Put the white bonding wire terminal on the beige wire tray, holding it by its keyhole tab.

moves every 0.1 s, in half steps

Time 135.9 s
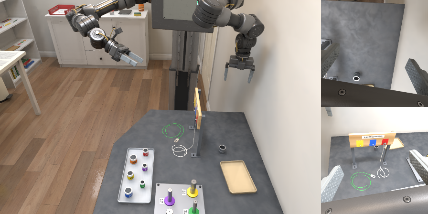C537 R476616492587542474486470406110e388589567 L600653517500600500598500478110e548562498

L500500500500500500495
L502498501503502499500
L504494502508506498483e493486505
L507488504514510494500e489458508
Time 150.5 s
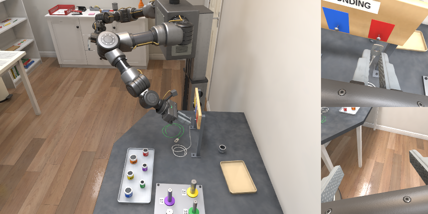C537 R397651610513542410409470473110e428624722 L534673456584554497497500400016e441598499

L496500482
L491500461501500503500
L486500433
L485502410500502504500
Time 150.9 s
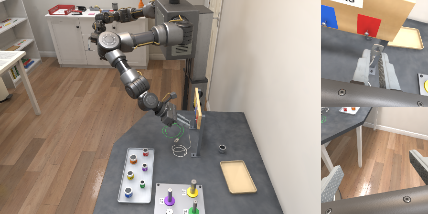C537 R396651610513542410409470473110e428624722 L533673449583555498497500400016e443598495

L489504394
L496506389500502504500
L510510389
L526516396498504504500
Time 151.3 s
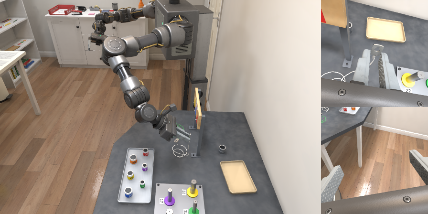C537 R396651610513542410409470473110e428624722 L532674426582557497496501400016e451599481

L553528415498504504500
L574538433
L590546455500502504500
L595552471
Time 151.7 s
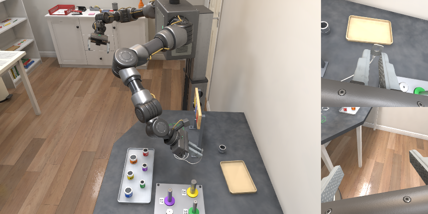C537 R396651610513542410409470473110e428624722 L543680413581558496495500400016e465607468

L597554484500502504500
L594556489500504504500
L592554493
L586552496498502504500
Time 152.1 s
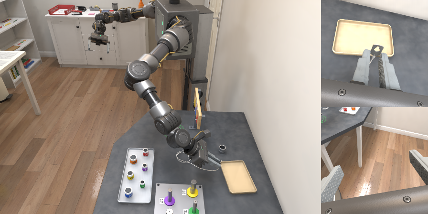C537 R397651610513542410409470473110e428624722 L565692409580560495493500400016e478617460

L564540498
L543526500
L520512501
hold
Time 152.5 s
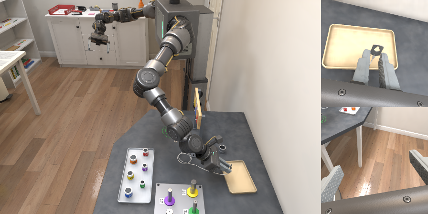C537 R397651610513542410409470473110e428624722 L575699409579561494493499400016e485622457

L500500500502500501500
L500500500
hold
L502508501499500502500
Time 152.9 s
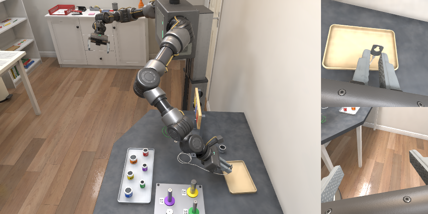C537 R397651610513542410409470473110e428624722 L575699409579562495493500400016e486622457

L502518501501500507500
L506534501501500514500
L509550500502500522500
L515556501500500521500
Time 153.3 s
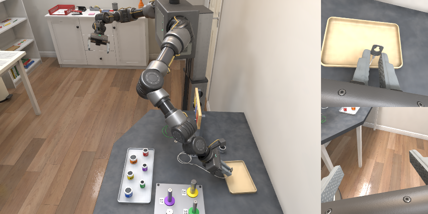C537 R396651610513542410409470473110e428624722 L576705409573568495493500400016e491623455

L523548499500500516500e545520488
L525534500501500512500e537526495
L523520499e529524497
L519512499e518520501
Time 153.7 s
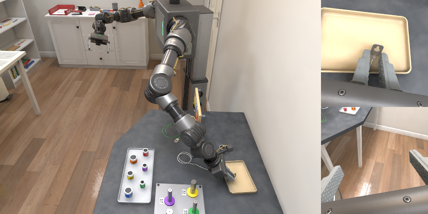C537 R397651610513542410409470473110e428624722 L581713409567574495493500400016e498627453

L519510499e518520501
L517510498e514520503
L517510498e514518503
L514508499e512514502
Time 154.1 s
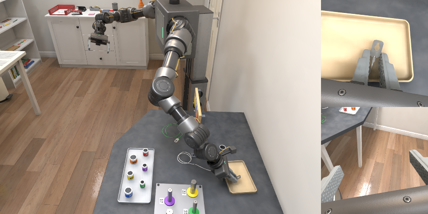C537 R397651610513542410409470473110e428624722 L584715409567574495493500400016e501631454

L509504500
hold
hold
hold
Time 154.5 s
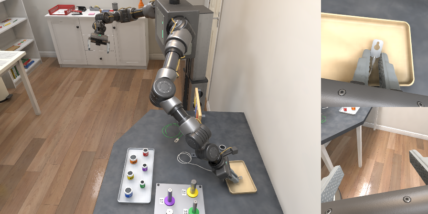C537 R397651610513542410409470473110e428624722 L585715409567574495493500400015e502632454

L500500500500500500520
hold
hold
hold
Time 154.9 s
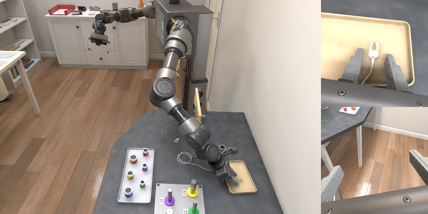C537 R397651610513542410409470473110e428624722 L585715409567574495493500400035e502632454

hold
hold
L497490501501500498500
L491474500500500496500e477502508
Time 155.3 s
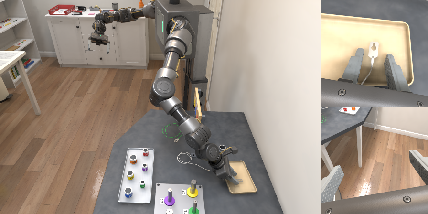C537 R397651610513542410409470473110e428624722 L585714409567574496493500400036e502632454

L481450501499500490500e456498515
L471426503499500486500e435484520
L466408504499500481500
L466402504499500481500
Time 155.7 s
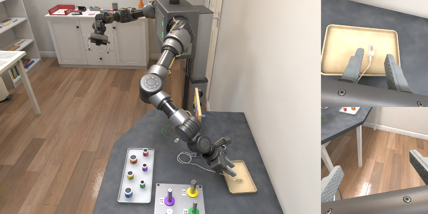C537 R396651610513542410409470473110e428624722 L579699409575566494493500400036e490629457

L471414503498500483500
L481438501500500487500
L491464500500500491500
L496486500
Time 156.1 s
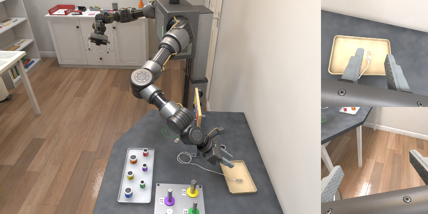C537 R397651610513542410409470473110e428624722 L575687410579560494493500400036e481625460

hold
L500500500
hold
hold
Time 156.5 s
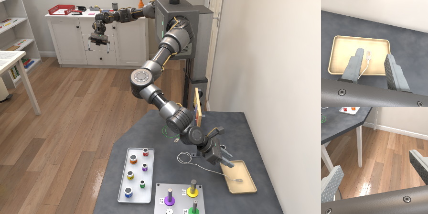C537 R397651610513542410409470473110e428624722 L575687410580560494493500400036e481625460

hold
hold
hold
hold
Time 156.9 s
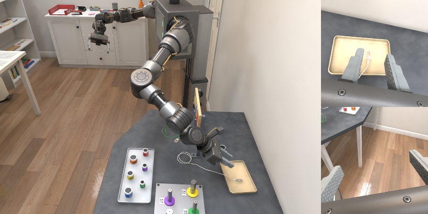C537 R397651610513542410409470473110e428624722 L575687410580560494493500400036e481625460

done
